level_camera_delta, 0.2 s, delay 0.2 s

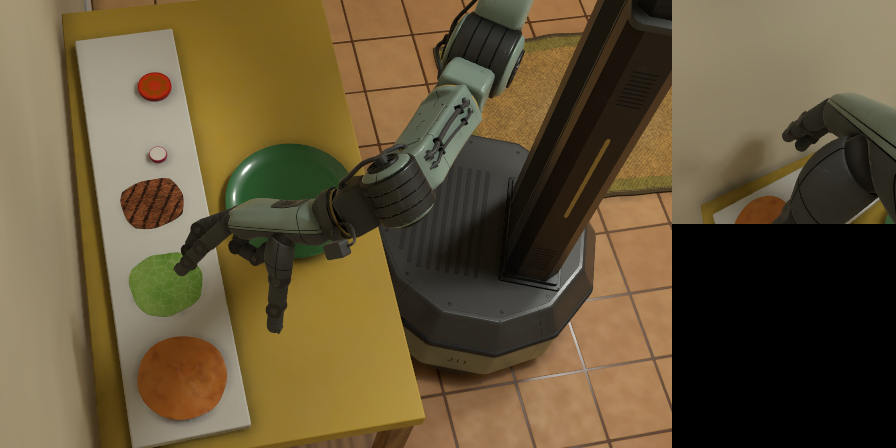R -42 1160 546, -35 80 -48, -83 -3 56, 115, tips 19 -13 147, 30 125 149, 8 126 150, -13 48 80. Camera 1423, 7 87 49, 100 -8 0

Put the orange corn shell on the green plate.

R458511493504507500500t500500500i499500500m500500500r500500500
